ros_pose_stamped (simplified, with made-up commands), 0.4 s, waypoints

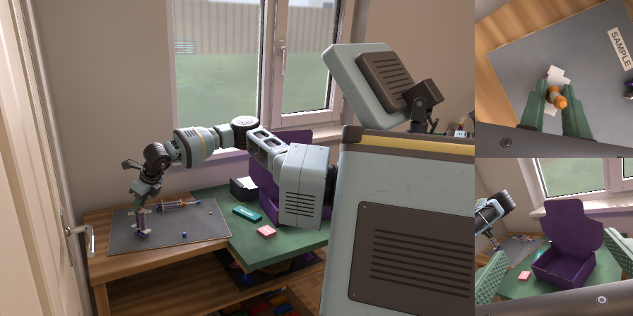R 395 -65 1179, 28 96 -7, 96 -28 -4, 110. L 101 794 932, 2 43 -90, 100 -6 0, 18. Base. Camera -729 179 1484, 89 28 -36, 31 -95 1
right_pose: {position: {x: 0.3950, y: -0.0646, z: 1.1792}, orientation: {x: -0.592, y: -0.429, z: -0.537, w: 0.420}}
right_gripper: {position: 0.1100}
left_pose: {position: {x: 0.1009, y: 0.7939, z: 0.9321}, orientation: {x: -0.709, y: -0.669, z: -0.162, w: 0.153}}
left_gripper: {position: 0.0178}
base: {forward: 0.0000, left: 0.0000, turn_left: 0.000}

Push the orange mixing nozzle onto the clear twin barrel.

right_pose: {position: {x: 0.3950, y: -0.0646, z: 1.1790}, orientation: {x: -0.592, y: -0.429, z: -0.537, w: 0.420}}
left_pose: {position: {x: 0.1010, y: 0.7938, z: 0.9236}, orientation: {x: -0.709, y: -0.669, z: -0.162, w: 0.153}}
left_gripper: {position: 0.0288}
base: {forward: -0.0002, left: 0.0000, turn_left: 0.000}
